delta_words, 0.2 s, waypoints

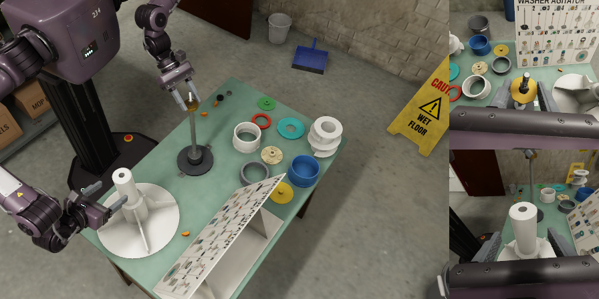R -301 938 511, 43 42 80, 88 0 -48, 81. L -88 884 807, 48 70 -52, -74 0 -68, 44. Base. Camera 1915, 2 82 58, 100 -2 0

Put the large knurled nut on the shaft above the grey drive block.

R right 0 L left 2 down 3 away 1 tipaway 0 close 10 B500500500
